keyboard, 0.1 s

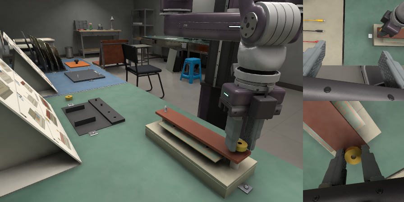R 186 225 316, 1 100 0, 99 -1 11, 29. L 392 -27 261, -51 82 -28, -47 0 88, 94. Base. Camera 324, 1 39 92, 100 -2 0

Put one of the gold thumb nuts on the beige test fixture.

R> f2 x10
